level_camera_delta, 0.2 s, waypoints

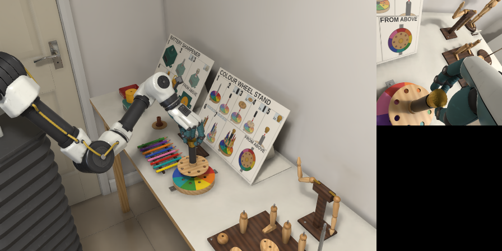R -25 762 1069, 1 100 0, 88 0 -48, 20, tips 2 30 122, 25 63 125, 5 67 125, -10 41 57, -21 41 52. Base. Camera 1746, -3 55 83, 100 5 0

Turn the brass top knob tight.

R500499498499505501485t525540480i496483493m500480491r499501499l500501499 B500500500
